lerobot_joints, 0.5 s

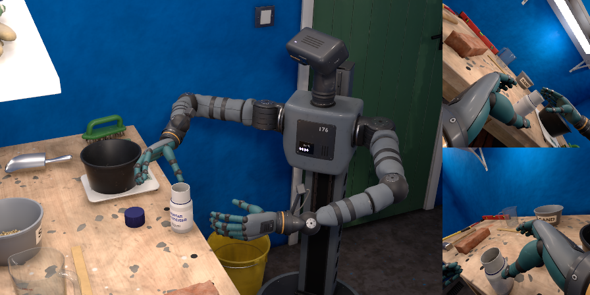R joints 98 88 -88 113 53 -33 97, 536 -321 1020, 65 53 -54, 74 -61 30, 96, tips 15 -10 123, 21 104 124, 4 104 125, -13 104 121, -28 103 103. L joints 84 23 -98 74 50 20 122, 550 -124 976, -19 -98 2, -98 19 -10, 88, tips 15 5 124, 21 -99 125, 4 -99 126, -13 -98 122, -27 -96 106. Torso joints 595. Camera 1789 399 1868, -81 -35 -47, -39 92 0
{"right_j1.pos": 98.4, "right_j2.pos": 88.1, "right_j3.pos": -87.7, "right_j4.pos": 112.5, "right_j5.pos": 52.8, "right_j6.pos": -32.6, "right_j7.pos": 96.8, "right_grip.pos": 100, "right_thumb_x.pos": 14.7, "right_thumb_y.pos": -10.3, "right_thumb_z.pos": 123.4, "right_index_x.pos": 21.4, "right_index_y.pos": 103.8, "right_index_z.pos": 124.5, "right_middle_x.pos": 3.9, "right_middle_y.pos": 104.5, "right_middle_z.pos": 125.0, "right_ring_x.pos": -12.8, "right_ring_y.pos": 104.4, "right_ring_z.pos": 121.2, "right_little_x.pos": -28.3, "right_little_y.pos": 103.1, "right_little_z.pos": 103.0, "left_j1.pos": 83.6, "left_j2.pos": 23.0, "left_j3.pos": -98.5, "left_j4.pos": 74.3, "left_j5.pos": 50.2, "left_j6.pos": 20.5, "left_j7.pos": 122.2, "left_grip.pos": 92, "left_thumb_x.pos": 14.5, "left_thumb_y.pos": 4.8, "left_thumb_z.pos": 124.3, "left_index_x.pos": 20.8, "left_index_y.pos": -98.6, "left_index_z.pos": 125.4, "left_middle_x.pos": 4.0, "left_middle_y.pos": -98.5, "left_middle_z.pos": 125.5, "left_ring_x.pos": -12.5, "left_ring_y.pos": -98.3, "left_ring_z.pos": 121.8, "left_little_x.pos": -27.4, "left_little_y.pos": -96.5, "left_little_z.pos": 106.3, "t1.pos": 594.6}

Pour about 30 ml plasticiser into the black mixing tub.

{"right_j1.pos": 93.0, "right_j2.pos": 89.4, "right_j3.pos": -89.0, "right_j4.pos": 125.7, "right_j5.pos": 12.0, "right_j6.pos": -40.2, "right_j7.pos": 150.6, "right_grip.pos": 100, "right_thumb_x.pos": 14.8, "right_thumb_y.pos": -10.9, "right_thumb_z.pos": 123.1, "right_index_x.pos": 21.3, "right_index_y.pos": 104.0, "right_index_z.pos": 124.2, "right_middle_x.pos": 3.9, "right_middle_y.pos": 104.6, "right_middle_z.pos": 125.0, "right_ring_x.pos": -12.8, "right_ring_y.pos": 104.3, "right_ring_z.pos": 121.6, "right_little_x.pos": -28.2, "right_little_y.pos": 103.3, "right_little_z.pos": 103.1, "left_j1.pos": 83.6, "left_j2.pos": 22.9, "left_j3.pos": -98.5, "left_j4.pos": 74.2, "left_j5.pos": 50.2, "left_j6.pos": 20.5, "left_j7.pos": 122.2, "left_grip.pos": 92, "left_thumb_x.pos": 14.6, "left_thumb_y.pos": 5.1, "left_thumb_z.pos": 124.4, "left_index_x.pos": 20.9, "left_index_y.pos": -98.9, "left_index_z.pos": 125.2, "left_middle_x.pos": 4.3, "left_middle_y.pos": -98.0, "left_middle_z.pos": 125.2, "left_ring_x.pos": -12.5, "left_ring_y.pos": -98.5, "left_ring_z.pos": 121.7, "left_little_x.pos": -27.9, "left_little_y.pos": -99.3, "left_little_z.pos": 104.8, "t1.pos": 594.6}
